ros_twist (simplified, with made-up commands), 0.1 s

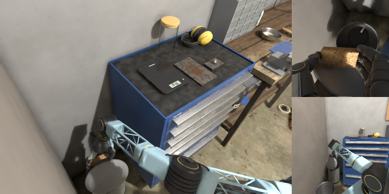R 955 -154 526, 19 32 -93, -52 -77 -37, 107, tips 0 -68 176, 30 58 178, 0 62 178, -30 62 178. Camera 675 313 1609, 5 -68 -73, -99 -13 5

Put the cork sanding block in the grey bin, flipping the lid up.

twist: {linear: {x: 0.000, y: 0.000, z: 0.000}, angular: {x: 0.00, y: 0.00, z: 0.00}}
gripper: {position: 0.108}
thumb: {thumb_x: 0.000, thumb_y: 0.000, thumb_z: 0.000}
index: {index_x: 0.000, index_y: 0.000, index_z: 0.000}
middle: {middle_x: 0.000, middle_y: 0.000, middle_z: 0.000}
ring: {ring_x: 0.000, ring_y: 0.000, ring_z: 0.000}
